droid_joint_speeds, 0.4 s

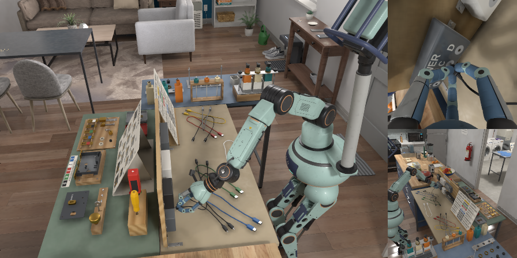R joints -32 49 83 -99 27 -62, 674 309 941, 77 0 -63, -63 -1 -77, 4, tips 0 -5 144, 12 7 146, -11 6 146. Torso joints 293. Base. Camera 706 1237 1965, -9 -82 -57, -99 12 -2

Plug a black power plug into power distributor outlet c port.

[-0.01, -0.02, 0.05, -0.04, 0.02, 0.06, 0.96, 0.000, -0.009, 0.002, 0.059, 0.019, 0.032, -0.063, 0.017, 0.033, 0.000, 0.000, 0.000, 0.000]
